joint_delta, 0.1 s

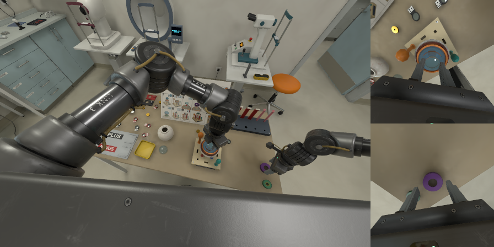R joints 77 67 -124 116 -49 -23 78, 320 -435 897, 0 0 -100, 81 -59 0, 67. L joints 91 -19 -111 91 -68 1 143, 379 -105 1009, 0 0 -100, -83 -55 0, 35. Torso joints 899. Base. Camera 120 5 1581, 54 4 -84, 7 -100 0

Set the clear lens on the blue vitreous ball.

L494499495496503496497495
